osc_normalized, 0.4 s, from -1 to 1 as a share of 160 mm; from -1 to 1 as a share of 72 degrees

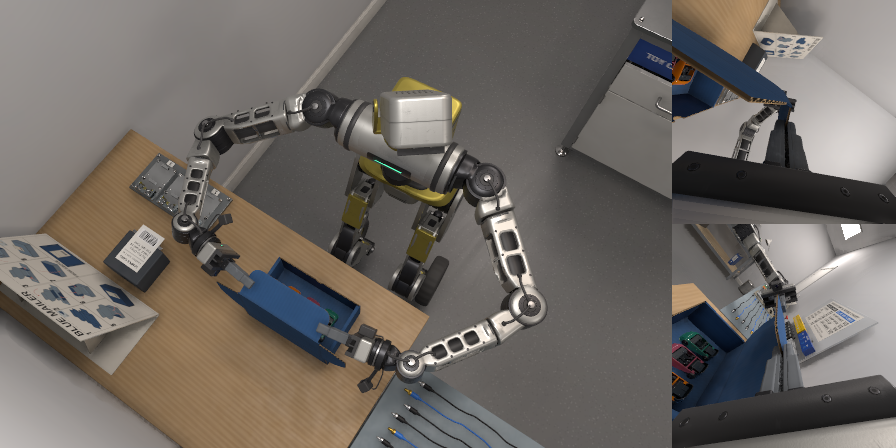R 515 -146 246, 18 98 -4, 35 -2 94, 2. L 525 57 246, 9 -100 -4, 35 -1 94, 2. Base. Camera 763 269 1615, -32 -21 -92, -50 87 -3

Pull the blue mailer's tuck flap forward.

[-0.008, 0.003, -0.106, -0.023, -0.413, -0.001, 1.00, -0.010, 0.003, -0.104, -0.019, -0.415, 0.001, 1.00, 0.000, 0.000, 0.000]
